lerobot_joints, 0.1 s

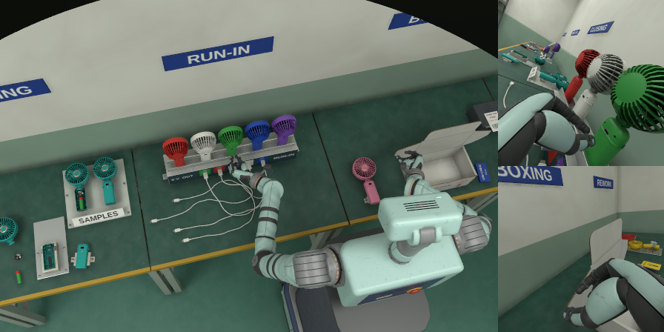R joints 8 40 -31 144 117 126 -96, 392 -248 255, 75 25 -62, 31 -95 -1, 14, tips 13 21 105, 13 58 105, 6 37 62. L joints 15 22 -21 84 105 74 -32, 562 352 152, 98 6 -21, 6 -100 0, 0, tips 13 -31 105, 13 -47 106, 5 -37 62. Torso joints 373. Base. Camera -229 516 1894, 39 -11 -91, -23 -97 2
{"right_j1.pos": 7.9, "right_j2.pos": 40.2, "right_j3.pos": -30.9, "right_j4.pos": 143.7, "right_j5.pos": 117.4, "right_j6.pos": 125.7, "right_j7.pos": -95.7, "right_grip.pos": 17, "right_thumb_x.pos": 12.9, "right_thumb_y.pos": 21.1, "right_thumb_z.pos": 104.8, "right_index_x.pos": 13.1, "right_index_y.pos": 58.2, "right_index_z.pos": 104.9, "right_middle_x.pos": 5.6, "right_middle_y.pos": 36.9, "right_middle_z.pos": 61.9, "left_j1.pos": 15.4, "left_j2.pos": 22.1, "left_j3.pos": -21.1, "left_j4.pos": 84.0, "left_j5.pos": 105.2, "left_j6.pos": 74.2, "left_j7.pos": -32.2, "left_grip.pos": 0, "left_thumb_x.pos": 12.6, "left_thumb_y.pos": -31.1, "left_thumb_z.pos": 104.8, "left_index_x.pos": 13.4, "left_index_y.pos": -47.3, "left_index_z.pos": 105.8, "left_middle_x.pos": 4.9, "left_middle_y.pos": -36.7, "left_middle_z.pos": 62.5, "t1.pos": 373.3, "forward.pos": 0.0, "left.pos": 0.0, "turn_left.pos": 0.0}

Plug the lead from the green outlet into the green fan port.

{"right_j1.pos": 7.9, "right_j2.pos": 40.2, "right_j3.pos": -30.9, "right_j4.pos": 143.7, "right_j5.pos": 117.4, "right_j6.pos": 125.7, "right_j7.pos": -95.7, "right_grip.pos": 17, "right_thumb_x.pos": 13.0, "right_thumb_y.pos": 21.1, "right_thumb_z.pos": 104.9, "right_index_x.pos": 13.0, "right_index_y.pos": 58.1, "right_index_z.pos": 104.9, "right_middle_x.pos": 5.5, "right_middle_y.pos": 37.2, "right_middle_z.pos": 61.1, "left_j1.pos": 15.4, "left_j2.pos": 22.1, "left_j3.pos": -21.1, "left_j4.pos": 84.0, "left_j5.pos": 105.2, "left_j6.pos": 74.2, "left_j7.pos": -32.2, "left_grip.pos": 0, "left_thumb_x.pos": 12.8, "left_thumb_y.pos": -31.2, "left_thumb_z.pos": 104.8, "left_index_x.pos": 13.9, "left_index_y.pos": -47.7, "left_index_z.pos": 105.9, "left_middle_x.pos": 4.7, "left_middle_y.pos": -36.8, "left_middle_z.pos": 62.2, "t1.pos": 373.3, "forward.pos": 0.0, "left.pos": 0.1, "turn_left.pos": 0.0}
